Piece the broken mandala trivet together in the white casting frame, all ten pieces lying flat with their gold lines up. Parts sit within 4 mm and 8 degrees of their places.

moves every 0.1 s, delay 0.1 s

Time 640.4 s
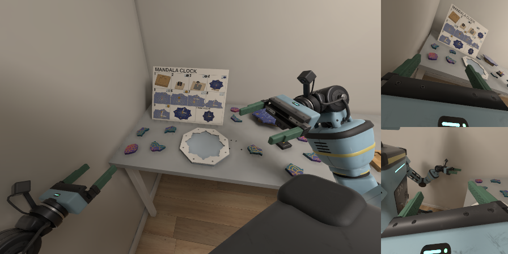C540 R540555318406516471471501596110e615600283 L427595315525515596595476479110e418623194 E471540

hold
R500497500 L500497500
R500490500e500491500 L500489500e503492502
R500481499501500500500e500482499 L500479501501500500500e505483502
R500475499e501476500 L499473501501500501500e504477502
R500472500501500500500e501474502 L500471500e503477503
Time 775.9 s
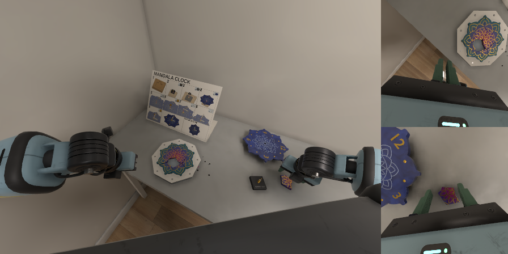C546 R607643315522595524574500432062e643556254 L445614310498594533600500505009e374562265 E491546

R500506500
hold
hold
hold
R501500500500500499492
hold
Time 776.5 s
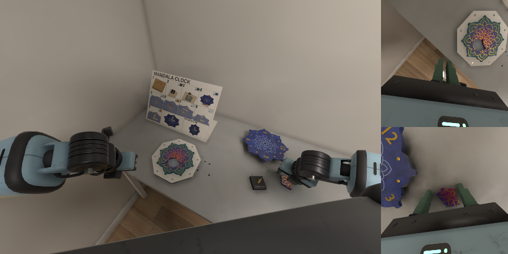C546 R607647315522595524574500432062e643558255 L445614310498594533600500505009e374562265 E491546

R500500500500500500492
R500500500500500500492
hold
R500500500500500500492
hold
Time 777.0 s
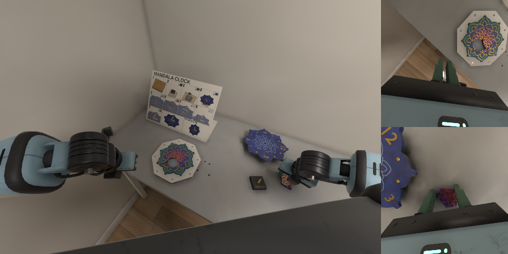C546 R607647315522594524574500432046e643559255 L445614310498594533600500505009e374562265 E491546

hold
hold
R500500500500500500492
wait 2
R499488500
R497475500500499501500
R487464502499495501500
R474461505499492501500
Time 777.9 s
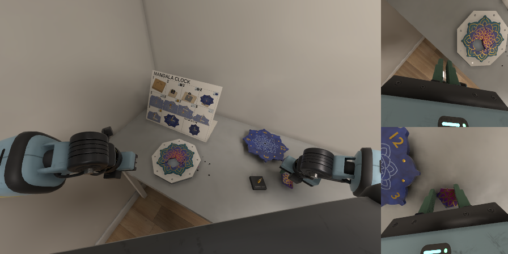C546 R606644315522594524574500432044e643555254 L445614310498594533600500505009e374562265 E491546

R458469508499489501500
R446481510499487502500e489527524
R441492511499485503500
R439497511500484504500
R439500510501483505500
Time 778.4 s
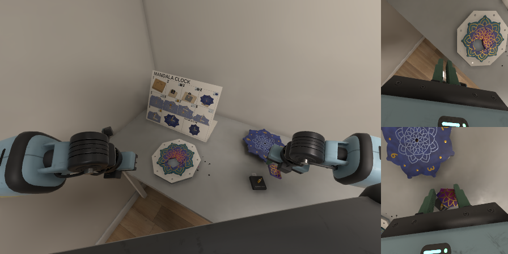C546 R584629319513596526587502450044e639564263 L445614311498594533600500505009e374562265 E491546

R439499511502482505500
R439499511502482504500
R439500510502481503500
R439500510501481502500e462522533
R439500510501482500500e458518534
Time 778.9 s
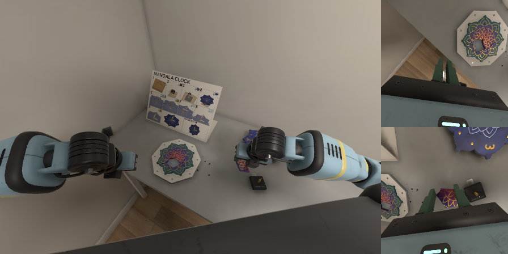C546 R551629325497595530598509481044e624581279 L445614310498594533600500505009e374562265 E491546

R440500510501482498500e453515533
R440499509501483497500e450511531
R441499509500484497500
R441499509501484497500
R442500509501485497500
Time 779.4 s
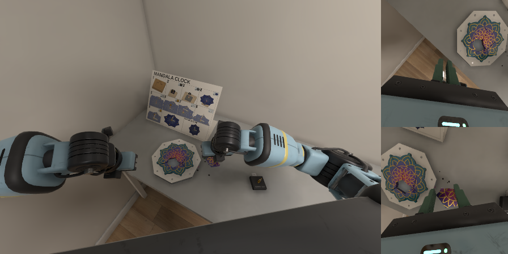C546 R519629330490595529599506514044e598588296 L445614310498594533600500505009e374562265 E491546

R442500509502486497500
R441502509502486498500
R443506508502488499500
R451513507502490500500
R463519505502493500500
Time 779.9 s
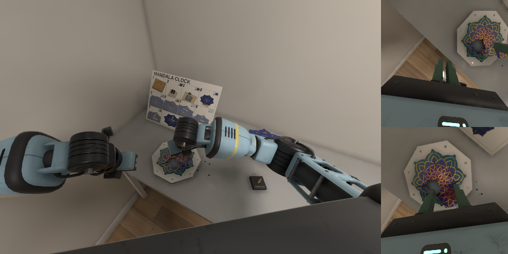C546 R487630335487595528592501539044e569588305 L445614310498594533600500505009e374562265 E491546

R479522503501496500500
R492520501501498501500
R500513501
hold
hold
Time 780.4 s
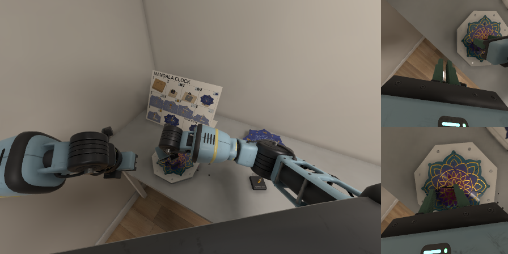C546 R477639337485594529589500546044e560590304 L445614310498594533600500505009e374562265 E491546

hold
R500500500
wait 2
R499504500500499500500
R498508499
R499508499500499500500
R500505500
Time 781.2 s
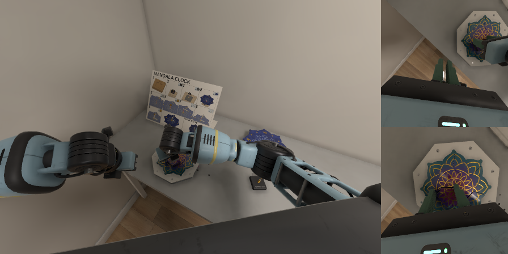C546 R477641337485594529589500547044e560591303 L445614310498594533600500505009e374562265 E491546

hold
hold
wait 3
R500501500
R500504500
R499505500
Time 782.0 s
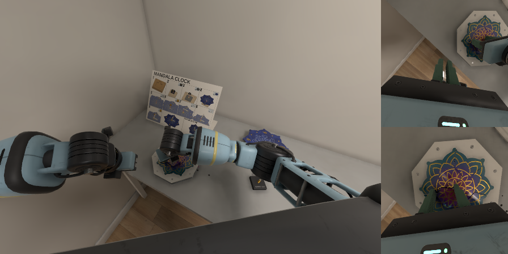C546 R477642337484594529588500547044e560591303 L445614310498594533600500505009e374562265 E491546

hold
R500501500
R500501500
R500502500
R499501499
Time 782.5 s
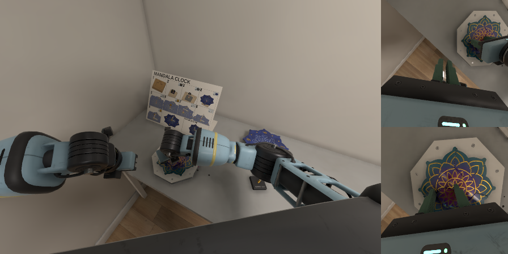C546 R476644337484594529588500547044e559592303 L445614310498594533600500505009e374562265 E491546

hold
R500500499
R500501500
hold
hold
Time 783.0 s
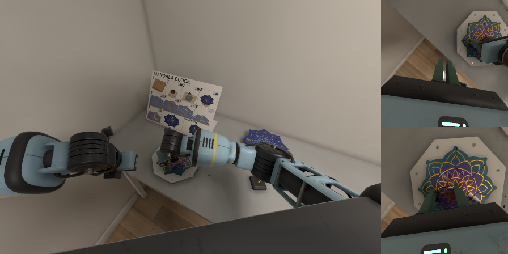C546 R476644337484594529588500547044e559592303 L445614310498594533600500505009e374562265 E491546

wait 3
R500500500500500500514 L500500500500500500540
R500500500500500500506 L500500500500500500540
L500500500500500500540
L500500500500500500540
L500500500500500500540
